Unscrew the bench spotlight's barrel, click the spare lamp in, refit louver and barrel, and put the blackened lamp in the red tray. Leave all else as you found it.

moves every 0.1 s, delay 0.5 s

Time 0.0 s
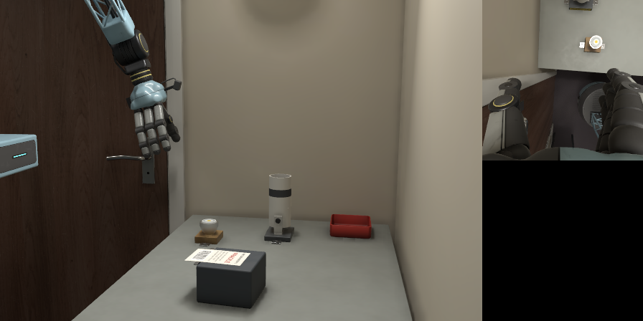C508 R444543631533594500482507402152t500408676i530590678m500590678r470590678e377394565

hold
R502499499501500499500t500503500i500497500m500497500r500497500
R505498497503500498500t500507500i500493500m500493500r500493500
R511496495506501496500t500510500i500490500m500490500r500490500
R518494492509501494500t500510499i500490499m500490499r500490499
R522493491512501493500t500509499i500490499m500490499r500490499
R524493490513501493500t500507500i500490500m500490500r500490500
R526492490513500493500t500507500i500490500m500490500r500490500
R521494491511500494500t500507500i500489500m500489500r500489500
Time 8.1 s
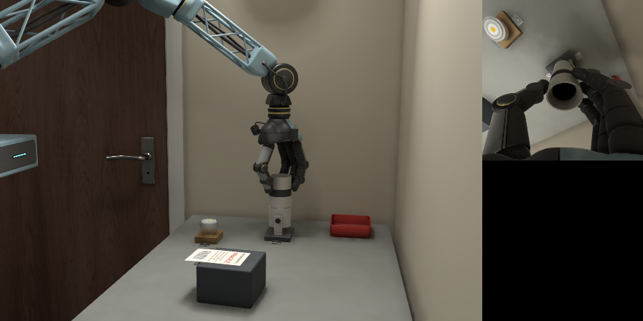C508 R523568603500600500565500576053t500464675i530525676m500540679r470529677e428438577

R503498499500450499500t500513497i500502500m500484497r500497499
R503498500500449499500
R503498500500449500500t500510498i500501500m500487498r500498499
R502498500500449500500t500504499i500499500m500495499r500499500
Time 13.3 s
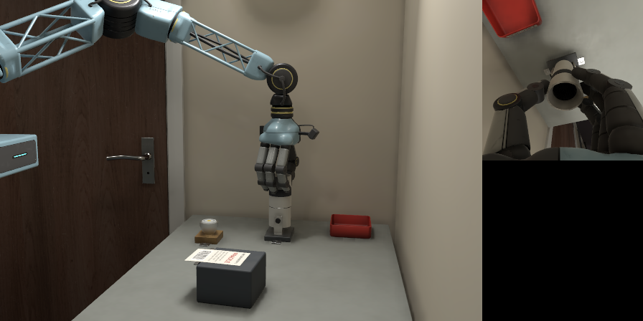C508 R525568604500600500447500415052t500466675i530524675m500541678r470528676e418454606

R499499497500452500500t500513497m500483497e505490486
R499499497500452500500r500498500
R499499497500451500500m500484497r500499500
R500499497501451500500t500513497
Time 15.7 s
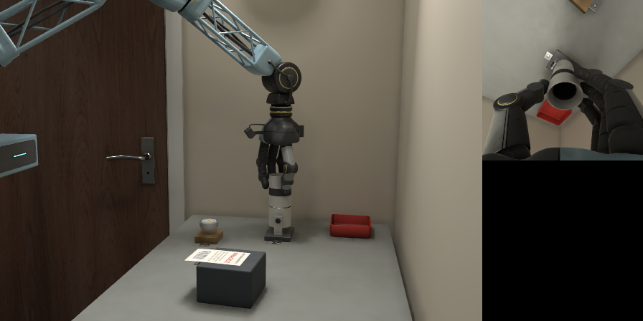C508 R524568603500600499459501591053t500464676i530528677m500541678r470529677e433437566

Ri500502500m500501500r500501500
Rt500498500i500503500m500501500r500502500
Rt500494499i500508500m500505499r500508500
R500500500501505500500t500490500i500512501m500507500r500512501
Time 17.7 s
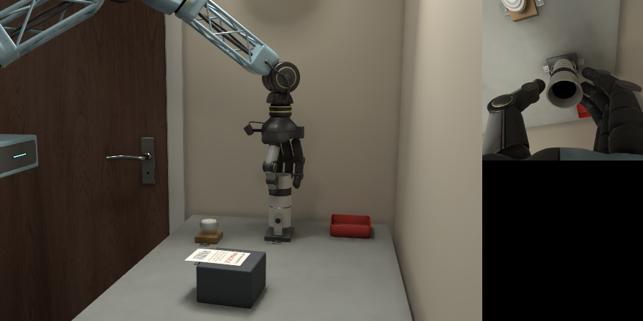C508 R524567603500600500554500584066t500454676i530543678m500544678r470543678e429438575

R500500501500548501500
R501500500500548500500
R500500500500547500500
R500501500500547500500e493509519
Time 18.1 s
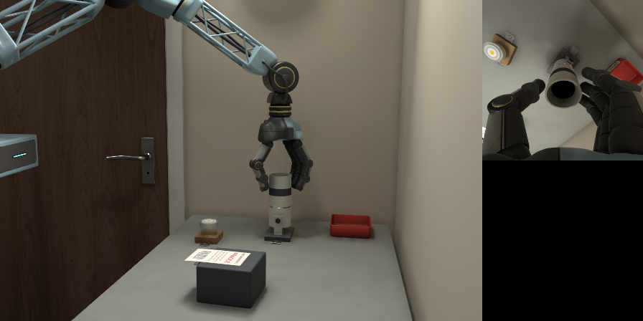C508 R524567603500600500596500528066t500454676i530543678m500544678r470543678e426439582

R501500501500548500500
R500500500500548500500
R501500500500547500500
R501500500500547500500
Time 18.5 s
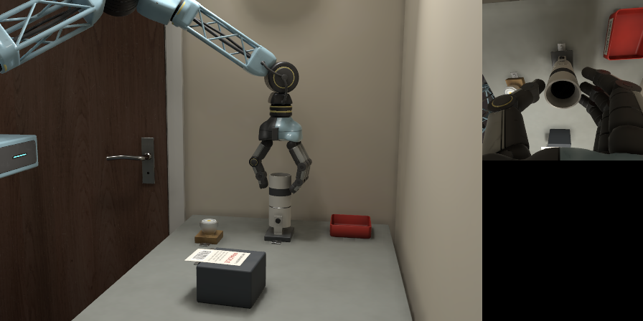C508 R524567603500600500592500460066t500454676i530543678m500544678r470543678e423442590

R501500500500546500500e494512515
R500501499500546500500t500502500i500498500m500497500r500498500
R500500499500546500500t500505500i500495500m500495500r500495500
R500500499500545500500m500495500
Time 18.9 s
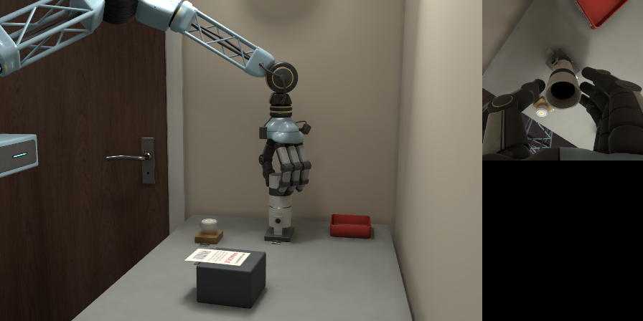C508 R524567604500600500545500411066t500454676i530543678m500544678r470543678e421446597

R500500499500532500500t500505500i500495500m500495500r500495500
R500500500500515500500t500505500i500496500m500495500r500495500
Rt500510498i500495499m500494499r500495499
Rt500525493i500488497m500486497r500488497
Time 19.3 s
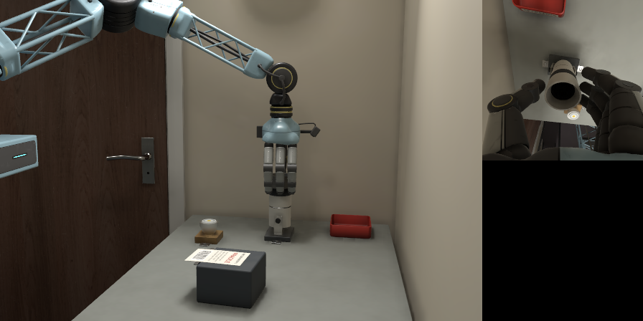C508 R524567604500600500480500402064t500455676i530542678m500542678r470543678e419451602

Rt500537486i500482495m500478494r500482495
Rt500537486i500484496m500476494r500484496
R499499498500499500500t500537485i500487497m500470492r500485496
R498499498500487500500t500532488i500494499m500472493r500487497e501497498
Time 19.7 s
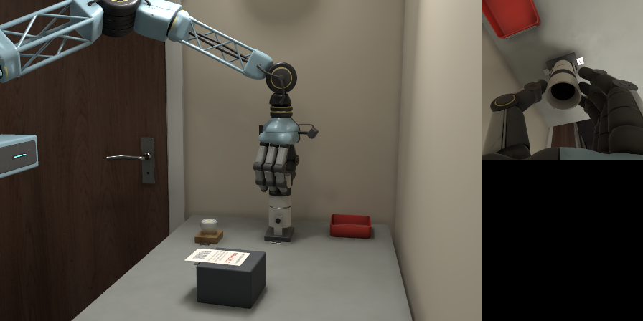C508 R524567604500600500445500416056t500460676i530537678m500539679r470536678e417453606

R498499498500469500500t500528491i500497500m500475495r500489498
R498499498500457500500t500525492i500499500m500479496r500492498
R498499498501453500500t500522494i500500501m500481497r500493499e504488487
R498499498501453500500t500519495i500501501m500480496r500495499
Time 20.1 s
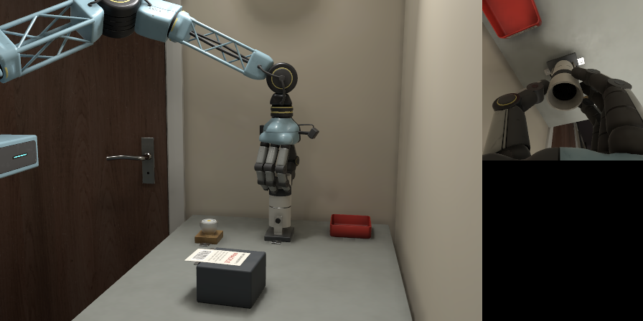C508 R525567604500600500445500416052t500465675i530523675m500540678r470529676e418454606

R498499497500453500500t500518496i500502501
R499499497500452500500t500516496m500482496r500496499
R499499497500451500500t500515496i500502500r500497499
R499499497500451500500t500515497m500483497r500498500e505490484
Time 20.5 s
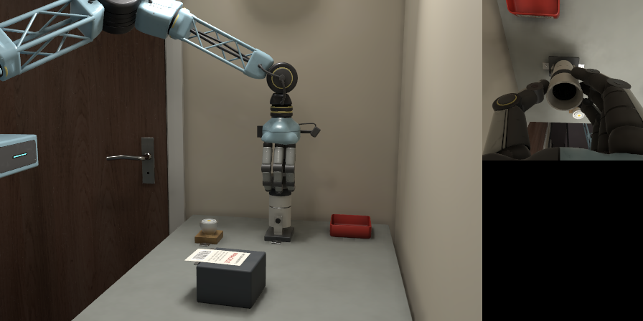C508 R524567604500600500487500401053t500464675i530523675m500540679r470529677e418451603

R499499497500451500500t500514497m500484497
R500499497500451500500t500515496m500483497
R500499496500451500500r500497499
R501499496500451500500i500499500e506492483
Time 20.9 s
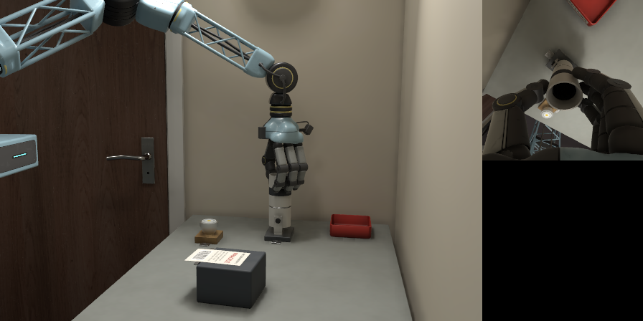C508 R524567604500600500552500414053t500464675i530525676m500540679r470529677e420447598

R501499497500452499500e506493484
R501499497500452499500
R502499497500450500500
R502499497500449500500
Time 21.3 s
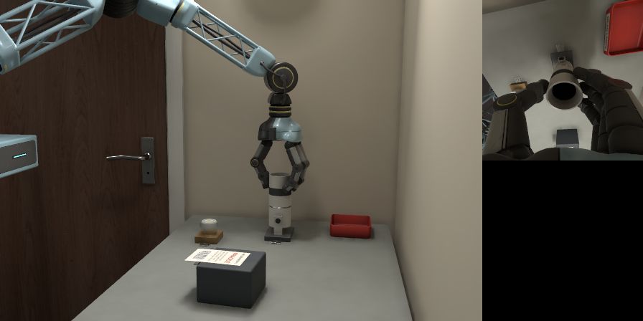C508 R523567604500600500594500467053t500463676i530526676m500540679r470529677e423443591

R502498497500449499500
R503498497500449499500e507495482
R503498498500449500500
R503498498500449500500
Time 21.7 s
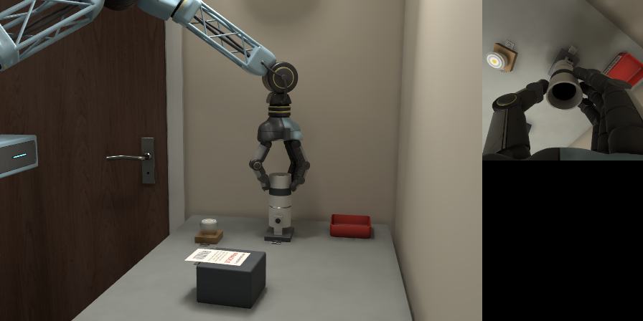C508 R523567604500600500590500543053t500463675i530526676m500540679r470529677e426439582

R503498498500449499500
R503498499500450499500
R503498499500450499500e507499482
R503498500500449499500
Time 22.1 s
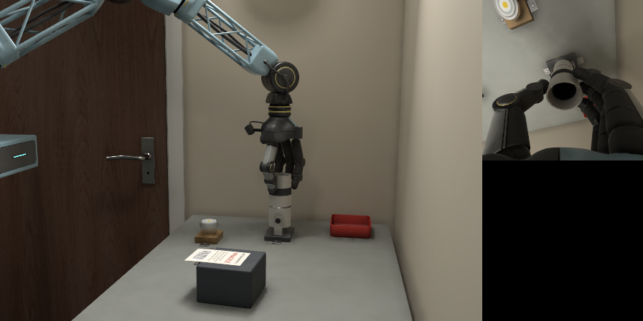C508 R523567603500600500547500588053t500463675i530526676m500540679r470529677e428438576

R502498500500449499500t500514497
R502498500500449500500t500507499m500492499r500498500
R502498500500449500500t500499500m500500501r500499500
R502498501500457499500i500501500m500501500r500501500
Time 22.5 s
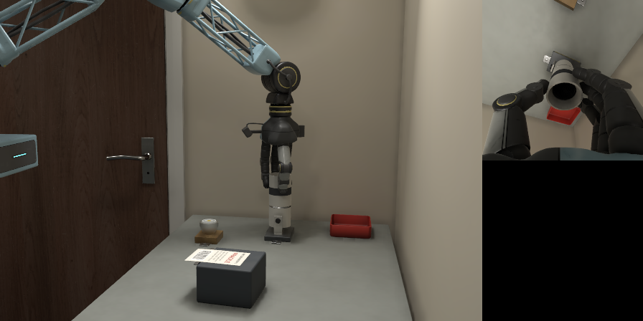C508 R523567603500600500478500598053t500464675i530526676m500540679r470529677e432437568

R501498500500476499500t500499500
R500499500500492500500t500499500i500502500m500500499r500501500
Rt500498500i500502500m500501500r500502500
Rt500494500i500506500m500505499r500506500
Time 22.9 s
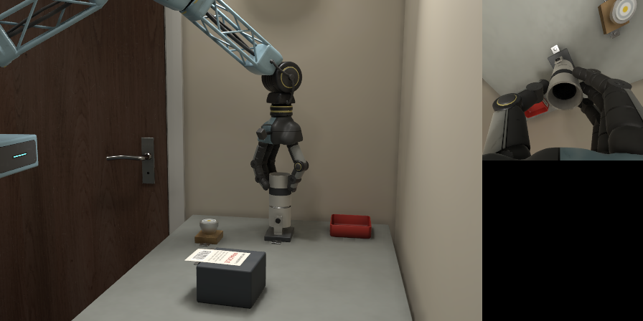C508 R524567603500600500419500558054t500463676i530526676m500541679r470530677e435438560

R499500499500504500500t500492500i500513501m500507499r500511500
R499500499500521500500t500494500i500513501m500505499r500510501e495497511
R499500500500539500500i500510501m500501500
R499500501500548500500m500498500r500503501
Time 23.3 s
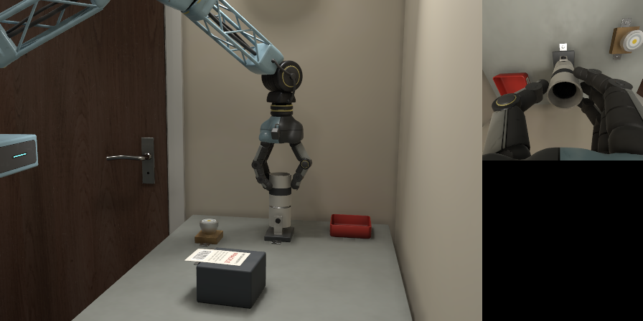C508 R524567603500600500405500530058t500462676i530528677m500543679r470531677e437438556

R499500500500549500500m500497500r500502500
R500500498500550500500m500496500
R499499499500550500500m500496500
R499500500500550500500e491500521
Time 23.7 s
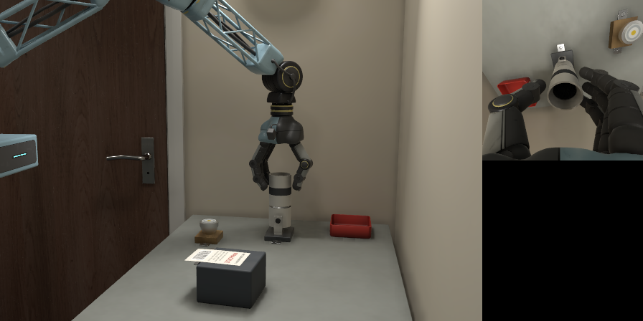C508 R524567603500600500412500548070t500456676i530540677m500549678r470541678e436438557

R499500500500550500500
R499500501500549500500
R499500500500549500500
R499500500501550500500e492503520
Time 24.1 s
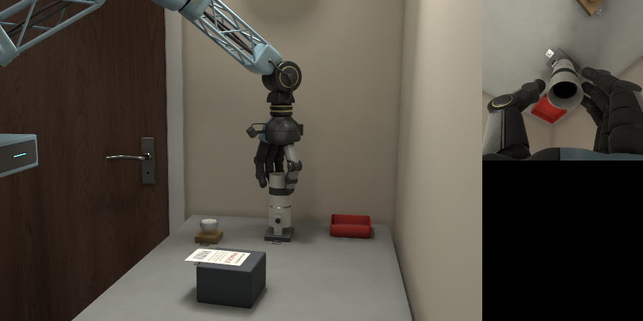C508 R524567603500600500474500597067t500455676i530543678m500545678r470543678e432437566

R499500501501550500500
R499500501500549501500
R499500500500549501500
R500500500500549500500
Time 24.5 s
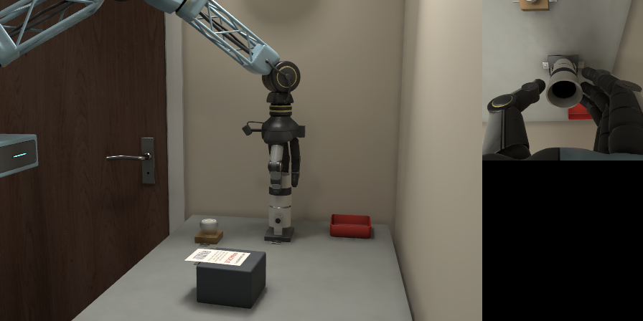C508 R524567603500600500536500593066t500455676i530543678m500544678r470544678e430437573

R500500501500548500500
R500500501500548500500e492508520
R501500500500548500500
R500500501500547500500
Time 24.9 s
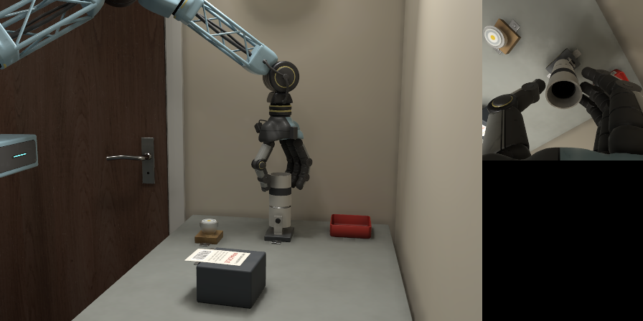C508 R523567603500600500589500546066t500455676i530543678m500544678r470544678e426439581

R500500500500547500500
R500500500500547500500
R501500500500548500500e494511518
R501500500500548500500
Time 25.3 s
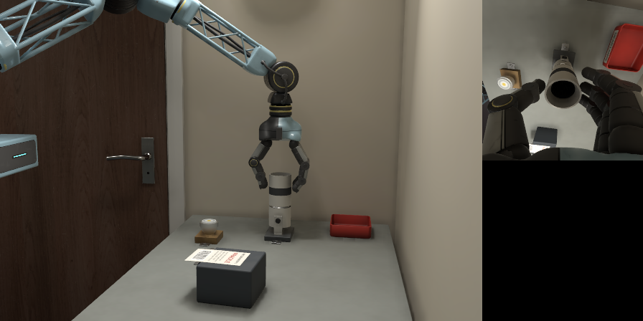C508 R524567604500600500598500478066t500455676i530543678m500544678r470544678e424441588

R501501500500547501500
R500500499500546500500
R500500499500546500500t500502500i500498500m500498500r500498500e495512515
R500500500500546500500t500505500i500495500m500494500r500494500
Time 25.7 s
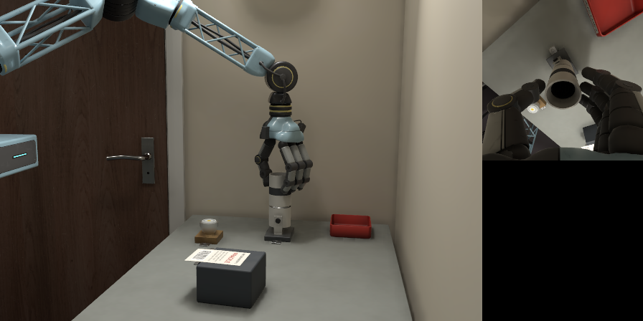C508 R524567604500600500554500416066t500455676i530543678m500544678r470544678e421446596

R501500500500545500500t500509500i500491500m500491500r500491500
R501500498500534500500t500505500i500495500m500495500r500495500
R500500499500516500500t500505500i500495500m500500499r500495500
R500500500500504500500t500508498m500494498r500496499
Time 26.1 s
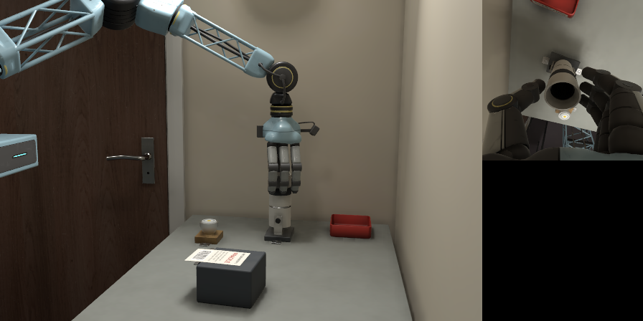C508 R524567604500600500498500400065t500455676i530543678m500544678r470544678e419449601

Rt500524494i500489498m500485497r500488498
Rt500537486i500482495m500476495r500482495
Rt500539484i500482495m500474494r500482495
Rt500540483i500485496m500468492r500482495
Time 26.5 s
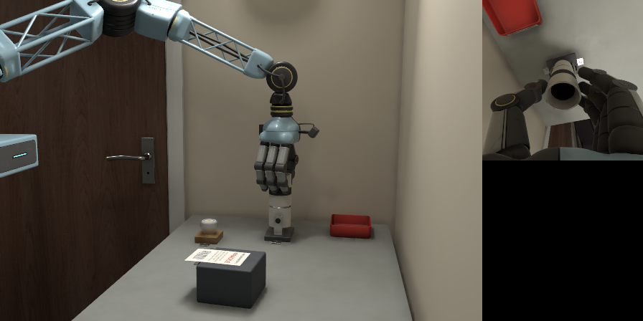C508 R525567603500600500446500416056t500460676i530536678m500539679r470537678e418453606

R498499498500488500500i500490498m500467492
R498499498500470500500i500491498e501493494
R498499499500458500500
R498499498500454500500t500538484i500493497m500469492r500484495
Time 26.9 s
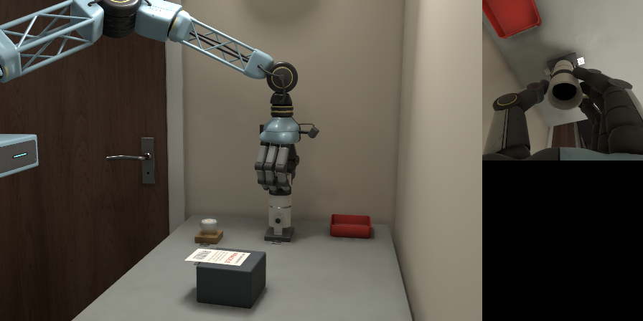C508 R525567604500600500445500416052t500465675i530523675m500541678r470529677e418454606

R498498498501453500500
R498498497501453500500t500536485r500485495
R498498497500452500500t500536486i500494498m500470492e504488485
R498498497500451500500
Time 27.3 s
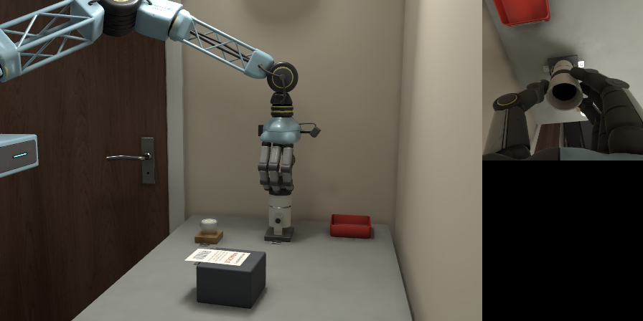C508 R525567604500600500469500405052t500465675i530521675m500540678r470528677e418453605

R499498496501451500500i500493498m500469492
R499498496501452500500r500484495e506489483
R500497496500451500500
R500497496500451500500
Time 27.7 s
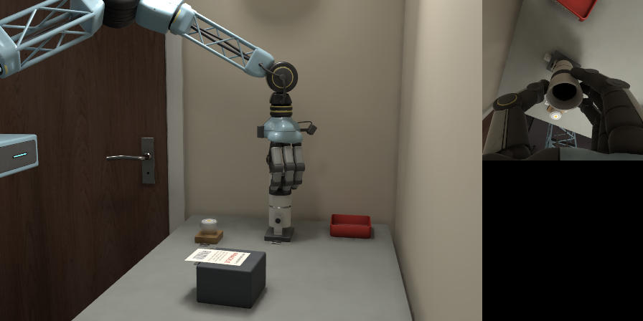C508 R524567605500600500534500406052t500465675i530522675m500540678r470528677e420448599

R501497496500451500500
R501497496500452500500
R502497496500451500500e507493482
R502497496500450500500
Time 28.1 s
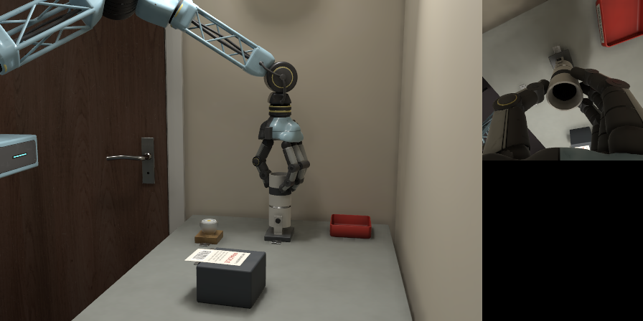C508 R523567605500600500586500449052t500465675i530522675m500540678r470528677e422444593

R503496496500450500500
R503496497500450500500
R503496497500449499500
R504496498500449499500
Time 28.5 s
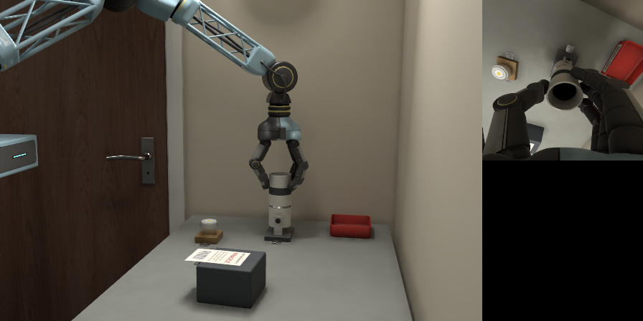C508 R523567604500600500597500525052t500465675i530522675m500540678r470528677e425440585

R504496498500449500500e507498482
R504496499500449500500
R504495499500449499500
R504495500500449499500
